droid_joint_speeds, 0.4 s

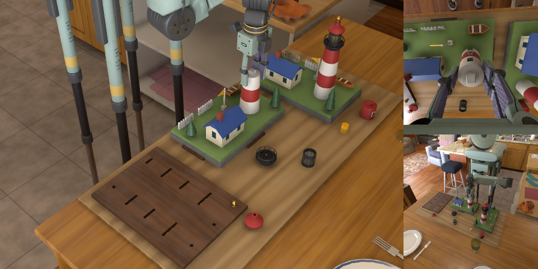R joints -77 103 64 137 62 98 119, 512 24 157, 0 0 -100, 7 100 0, 47. Torso joints 586. Base. Camera 1171 -940 996, -49 55 -68, 75 66 0

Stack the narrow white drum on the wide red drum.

[0.00, 0.00, 0.00, 0.00, 0.00, 0.00, 0.00, 0.51, 0.000, 0.000, 0.000, 0.000]
